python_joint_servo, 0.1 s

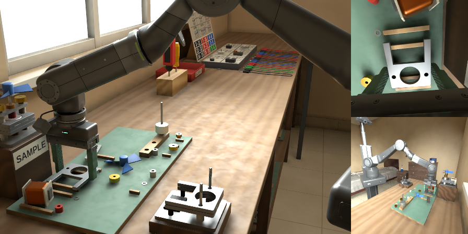R joints -35 72 41 0 66 -74, 677 349 34, 0 0 -100, 95 32 0, 81. Torso joints 491. Base. Camera -18 809 466, 61 -72 -35, -76 -65 0
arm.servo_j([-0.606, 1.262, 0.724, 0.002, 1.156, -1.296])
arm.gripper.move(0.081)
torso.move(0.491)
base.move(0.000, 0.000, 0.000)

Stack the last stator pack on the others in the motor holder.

arm.servo_j([-0.618, 1.182, 0.827, 0.003, 1.132, -1.184])
arm.gripper.move(0.072)
